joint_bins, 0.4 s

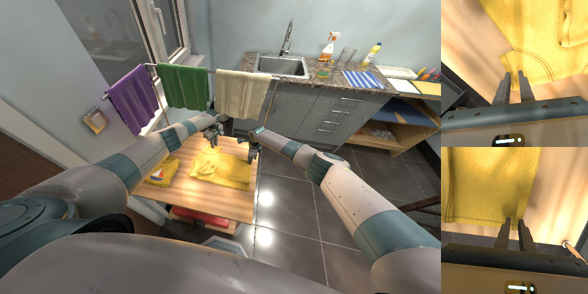R joints 59 7 -86 54 64 -72 -41, 668 -39 814, 0 0 -100, 100 1 0, 20. L joints 56 14 -64 39 56 -73 -98, 737 217 814, 0 0 -100, -86 51 0, 19. Torso joints 900. Base. Head 14 52. Camera 129 19 1618, 59 15 -79, 24 -97 0

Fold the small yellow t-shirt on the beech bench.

127 130 128 133 127 127 131 19 125 133 128 139 127 126 133 19 128 128 128 128 128 128
